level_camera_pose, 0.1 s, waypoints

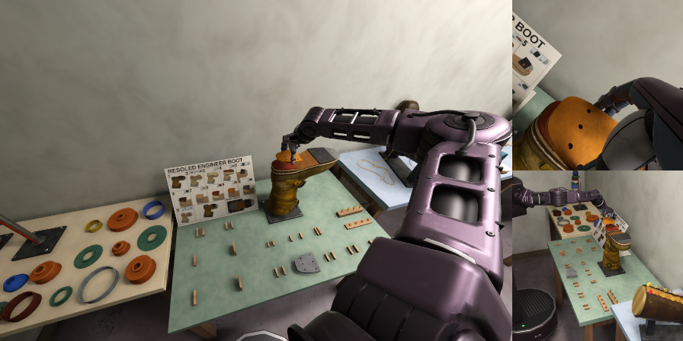R 122 378 526, -1 100 0, -25 0 97, 67, tips 13 1 105, 20 79 106, 5 81 106, -8 36 47, -18 35 43. Base. Camera 752, 0 65 76, 100 0 0
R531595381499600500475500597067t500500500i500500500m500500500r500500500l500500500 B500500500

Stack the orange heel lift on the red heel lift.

R528601388500600500475500597052t500515501i500494501m501492500r500499501
